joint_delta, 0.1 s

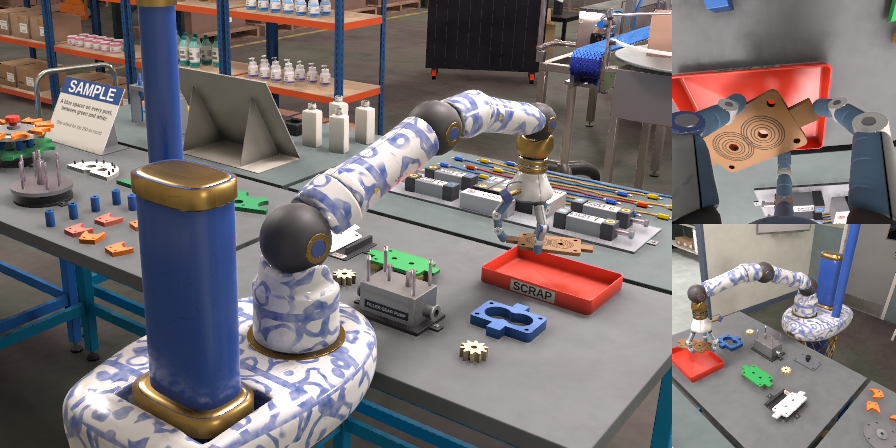R joints 9 63 2 41 -1 76 -62, 692 -89 106, -1 1 -100, 59 81 0, 82, tips 0 -53 147, 37 22 146, -43 26 146. Torso joints 579. Base. Camera -877 -813 784, 73 57 -36, 62 -79 1

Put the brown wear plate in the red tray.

R501524500487496480490486t500516498i482491496m521485495 B500500500
